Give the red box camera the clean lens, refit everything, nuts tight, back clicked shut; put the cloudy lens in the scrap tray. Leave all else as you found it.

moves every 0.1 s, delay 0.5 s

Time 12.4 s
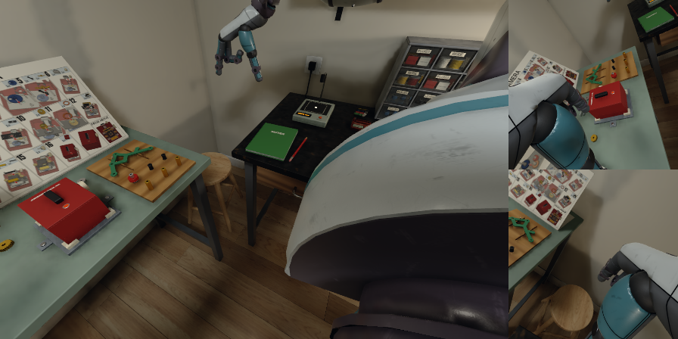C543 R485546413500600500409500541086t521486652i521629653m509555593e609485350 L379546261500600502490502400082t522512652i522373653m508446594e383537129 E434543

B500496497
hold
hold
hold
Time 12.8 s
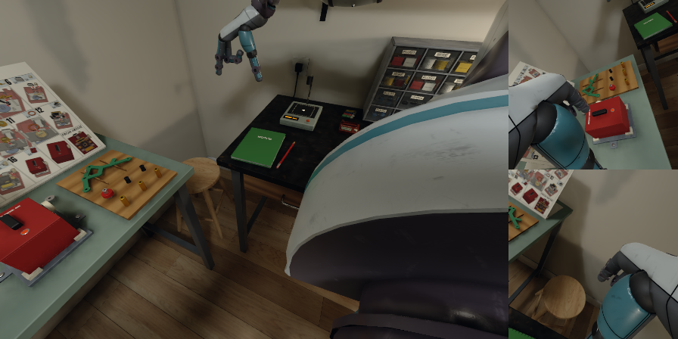C543 R485546413500600500409500541086t521486652i521629653m509555593e609485350 L379546261500600502490502400082t522512652i522373653m508446594e383537130 E434543

hold
hold
E501500
E513499
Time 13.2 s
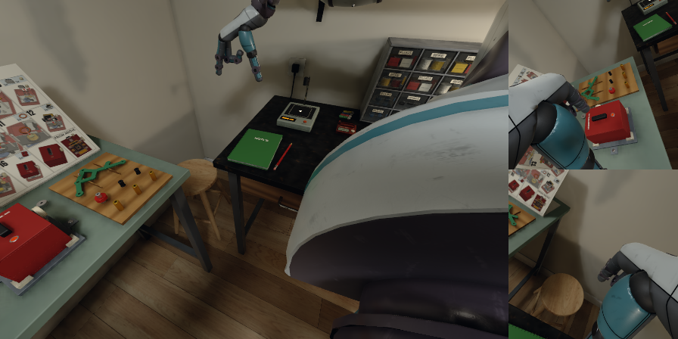C543 R485545413500600500409500541086t521486652i521629653m509555593e611485351 L379546261500600502490502400082t522512652i522373653m508446594e383537132 E434543

E537498
E569496
E600495
E626493
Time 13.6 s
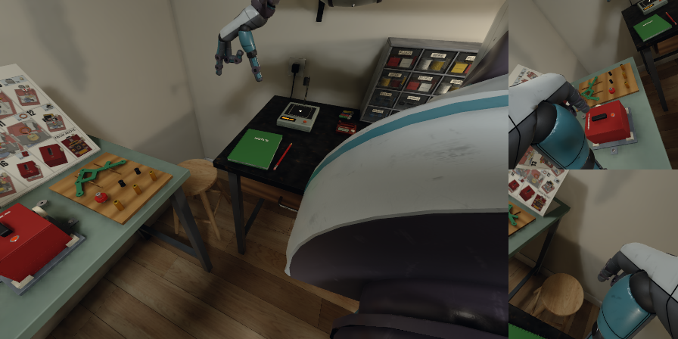C543 R485545413500600500409500541086t521486652i521629653m509555593e610485351 L379546261500600502490502400082t522512652i522373653m508446594e383537132 E434543

E644492
E651492
E647492
E633493
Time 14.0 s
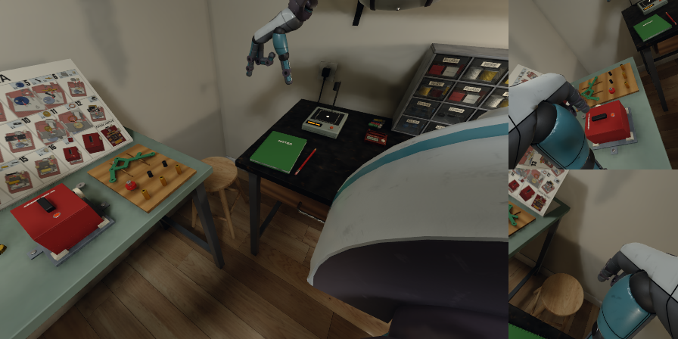C542 R519546412500600500418500557086t521486652i521629653m509555593e631485329 L387547282501600502472502404082t522512652i522373653m508446594e367538154 E445542

E610494
E578496
E544498
hold
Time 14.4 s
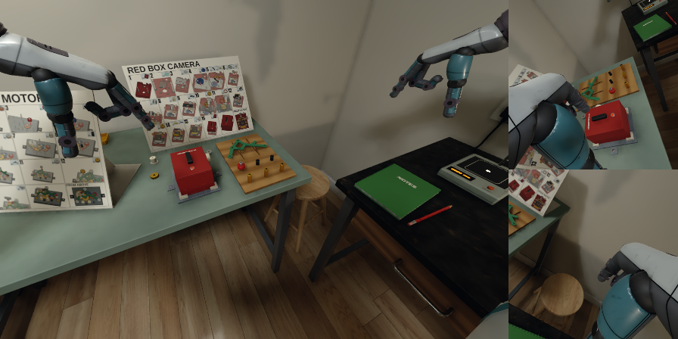C541 R620546367500600500465500594086t521486652i521629653m509555593e664486234 L438547337502600502422502437082t522512652i522373653m508446594e348538244 E480541

hold
hold
hold
hold
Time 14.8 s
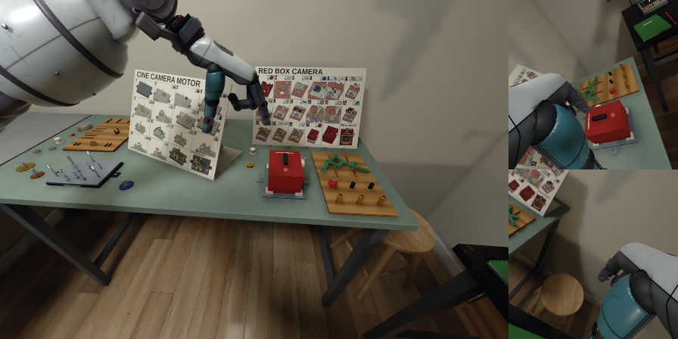C539 R669547298500600500511500599086t521486652i521629653m509555593e649487160 L492548353502600501402502479082t522512652i522373653m508446594e370539309 E506539

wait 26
R499502501500500501500
R497506503501501502500e504508501
R496510505501502503500e507513501
R494513507501502504500e509517502
R492515509502502505500e511521503
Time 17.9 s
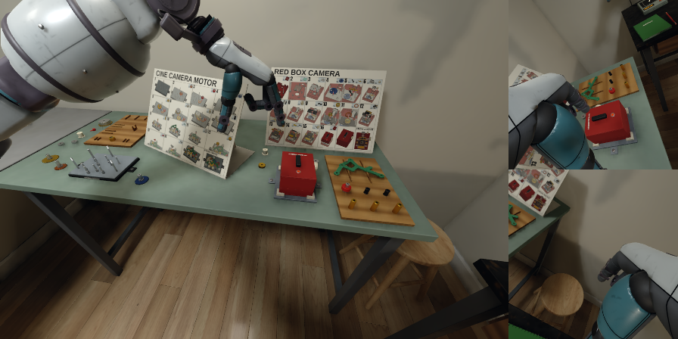C539 R672547291500600500515500599086t521486652i521629653m509555593e646487154 L497548353502600501402502483082t522512652i522373653m508446594e374539314 E509539

R489518512502502506500e513525504
R486519515502502507500e514527507
R482521519503502508500e515531511
R478521522503502508500e515532513
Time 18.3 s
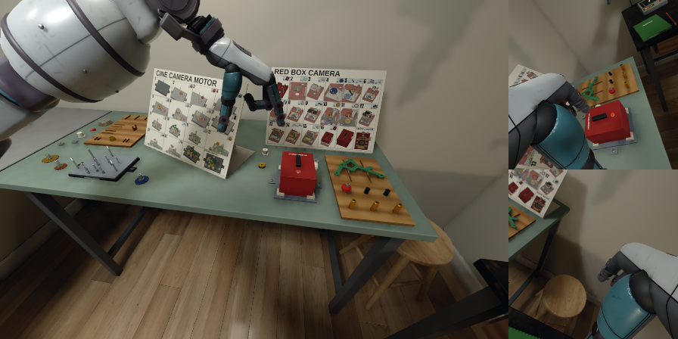C539 R670550293497600501516499599086t521486652i521629653m509555593e648490155 L497548353502600501402502483082t522512652i522373653m508446594e374539314 E509539

R473521525503502509500e516535518
R469519528503502509500e516536521
R465517532503501509500e515534524
R461515534503501509500e514533529
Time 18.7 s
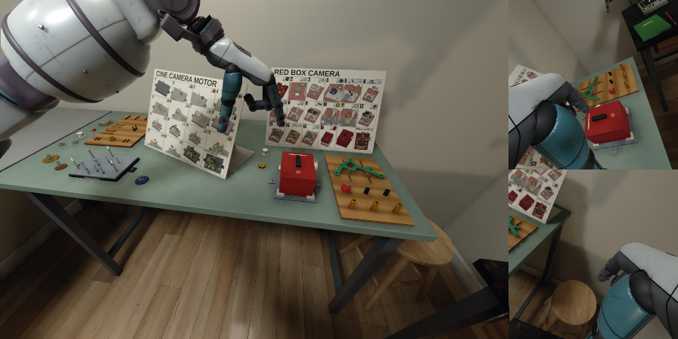C539 R664558299487599505520498598086t521486652i521629653m509555593e653500157 L497548353502600501402502483082t522512652i522373653m508446594e374539314 E509539

R457512535502500509500e513532533
R453507536503499508500e511528537
R450505535503499507500e510526538
R448501534503499507500e508523540
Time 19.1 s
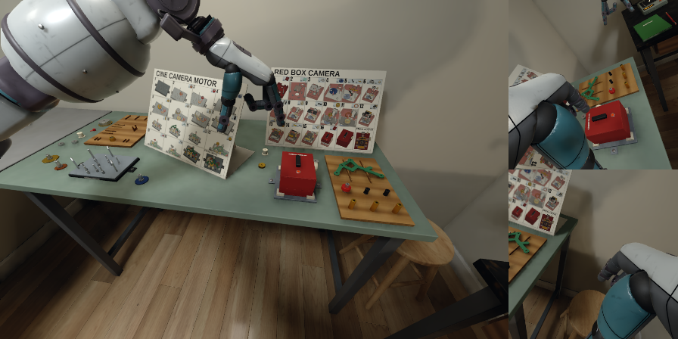C539 R651566310474596510523497597086t521486652i521629653m509555593e660515164 L497548353502600501402502483082t522512652i522373653m508446594e373539314 E509539

R446496533503499507500e506519541
R446495530503498506500e505516542
R447492528503498505500e502511542
R448491525503498504500e501505540
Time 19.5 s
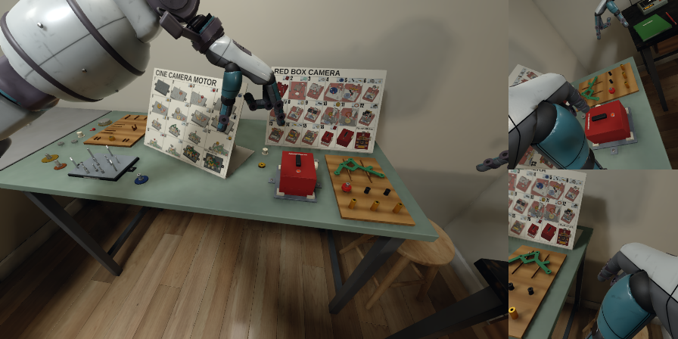C539 R632570326462591513523496597086t521486652i521629653m509555593e666528178 L497547353502600501402502483082t522512652i522373653m508446594e374538314 E509539

R450490521503498503500e499504537
R452488518503497503500e497501538
R456489515502497503500e497499533
R462489512502498502500e496496529
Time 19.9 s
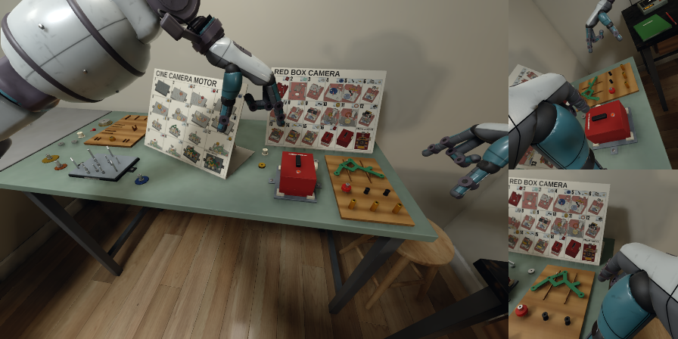C539 R608569340453587515521495598086t521486652i521629653m509555593e668538197 L497548353502600501402502483082t522512652i522373653m508446594e374539314 E509539

R467491510502499502500e496497525
R473492507502499501500e496498521
R479494505501499501500e497498516
R485494504501499501500e497496512
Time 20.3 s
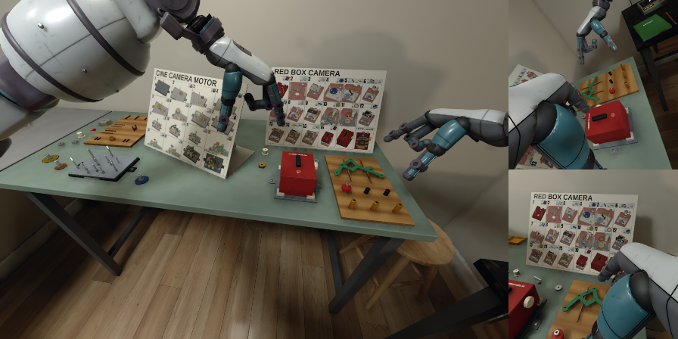C539 R586564349448584516518492598086t521486652i521629653m509555593e668539214 L497548353502600500402502483082t522512652i522373653m508446594e374538314 E509539

R490498502e499497506
R496499500
hold
hold
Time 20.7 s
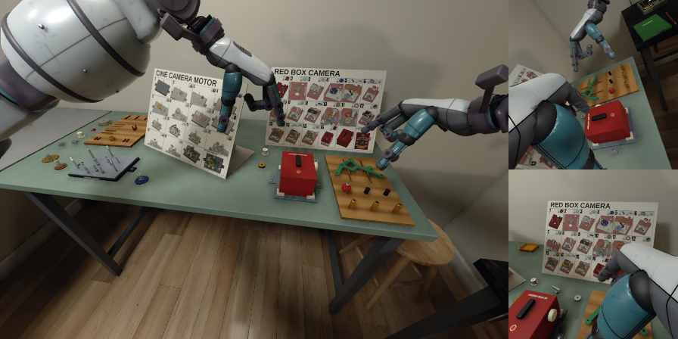C539 R573560353446583517516491598086t521486652i521629653m509555593e666539225 L497548353502600500402502483082t522512652i522373653m508446594e374539314 E509539

R500500500
hold
R500501500500500501500t500502501i500491502 L501501501t499499500i499501500
R499506500500500503500t500505501i500488502 L508503502500502500500i499500500
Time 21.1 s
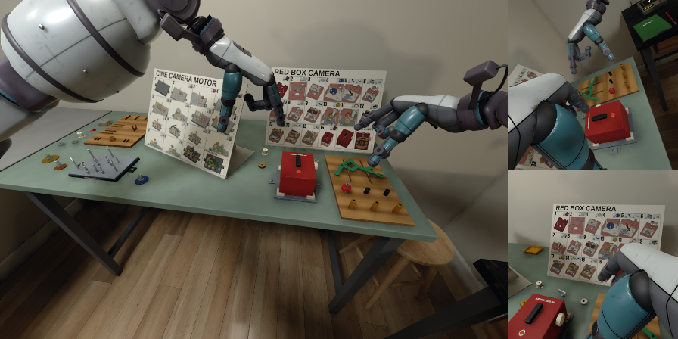C539 R569559354446582517515490598086t521486652i521629653m509555593e665537229 L497548353502600500402502483082t522512652i522373653m508446594e374539314 E509539

R499512501499500507500t500508501i500486501 L516507505500505500500
R498518502498501511500t500511501i500488500 L526512508500507500500
R497523502498501514500t500512501i500489500 L533515510500509501500
R495526501498502515500i500490500 L537517512500510501500
R494529502498502515500t500505498i500489500 L538518513500511500500e537506519
R490532505499501510500t500506499i500489500 L539518512500511500500t501500500
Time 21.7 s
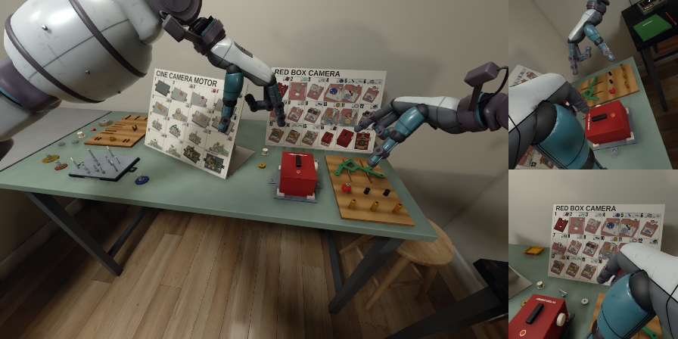C539 R569560354444581517515490598080t521488652i521622654m509555593e666538228 L499549354502600501401502484081t521511652i521373653m508446594e375539315 E509539

R487533507500501505500t500509499i501489500 L537518512501510500500
R487527506t500510500i501489500 L531523510501509500500
R491518504500500501500t500511500i501489500 L522524507500506500500
R495508502t500511500i501489500 L511522503500503500500
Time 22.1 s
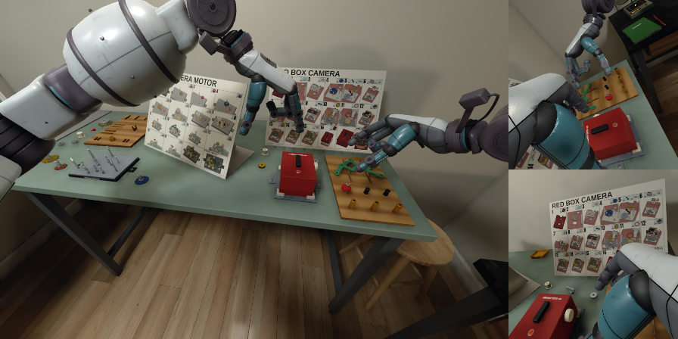C539 R566569354430570515518497598059t522501654i521607654m509555593e666542226 L512554358502600500400502497081t521511652i521373653m508446594e388543323 E509539

Rt500512500i501490500 L502518500
Rt500511500i500496500 L499510500
Rt500510500i500497500
Rt500510500
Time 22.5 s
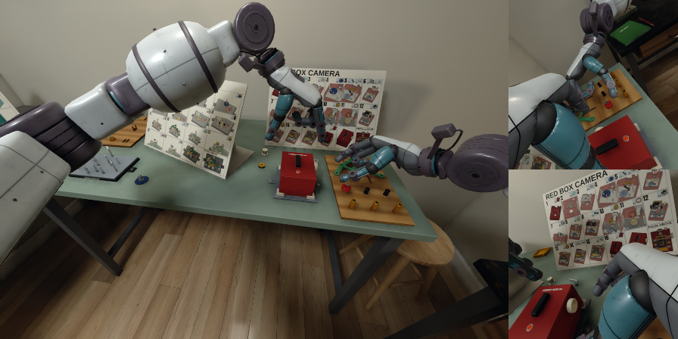C539 R561582356423563515520500598044t522510653i522593654m509555593e665548228 L527563363501600499401501512081t522511652i521373653m508446594e404546330 E509539

Rt500499500i500499500
Rt501511498i502486497m500500498
Rt500501500i500499500m500500499
Rt500504501i500502501
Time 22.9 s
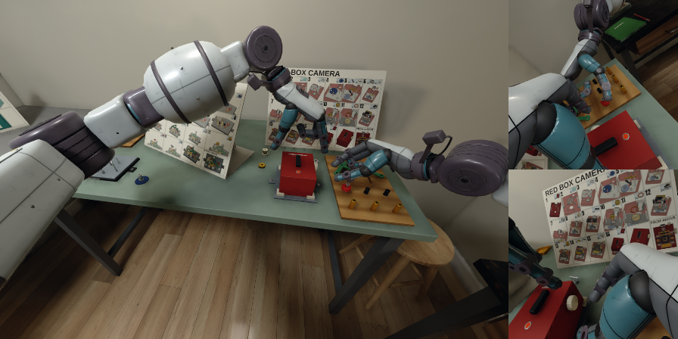C539 R560584357423562515519500598024t521524653i523582655m509555593e665549230 L530571364501600499401501515081t522511652i521373653m508446594e406551330 E509539

Rt499501501m500500501
Rt501514497i502488497m500500499
Rt500502500i500501500m500500501
hold
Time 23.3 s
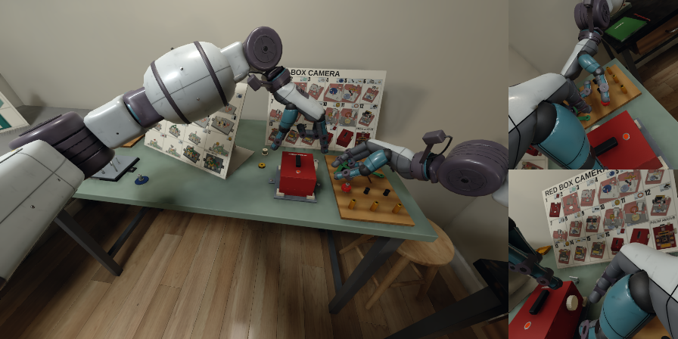C539 R560584357423562515519500598016t522530653i523579654m509555593e665549230 L530571364501600499401501515081t522511652i521373653m508446594e406551330 E509539

R500501500 L500501499
R495506500e499499503 L500507498e497500499
R489511500 L501515497
R484516500 L501521496
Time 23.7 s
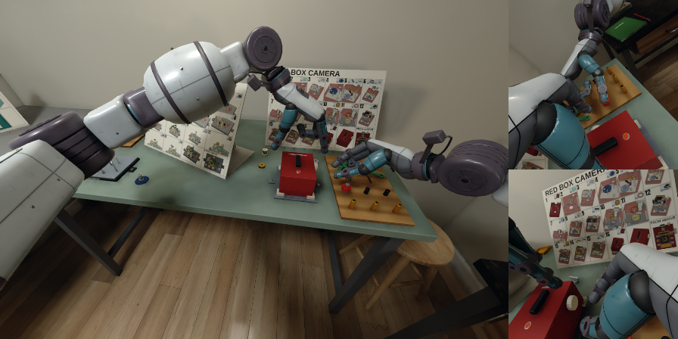C539 R560584357423562515519500598009t522537653i524578655m509555592e665549230 L530571364501600499401501515081t522511652i521373653m508446594e406551330 E509539

R483519500 L501523497
R485516500 L501521498
R488512500 L501519499
R490510501 L500516499
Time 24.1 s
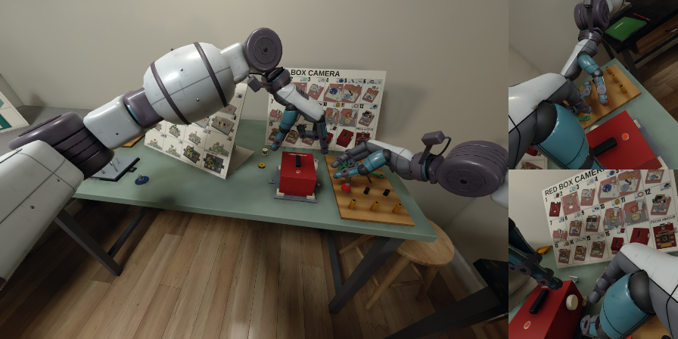C539 R559585357423562515519500598011t522536653i523580655m509555593e664549230 L530572363501600499401501515081t522511652i521373653m508446594e406551330 E509539

R491509501 L500514500e496505498
R495506501 L500509500
L500503500
hold
